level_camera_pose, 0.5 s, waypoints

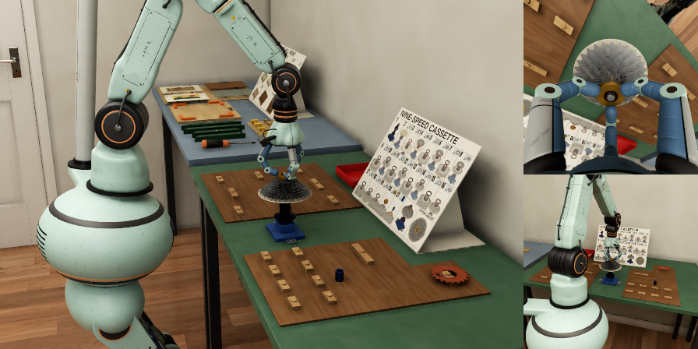R 53 561 1574, -1 100 1, -35 -1 94, 33, tips 0 -25 132, 21 11 133, -21 13 133. Base. Camera 718, 0 33 94, 100 1 0
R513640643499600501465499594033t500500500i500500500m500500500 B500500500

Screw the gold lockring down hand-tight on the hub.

R513641643499600501567500574019t500504498i491498496m507493496
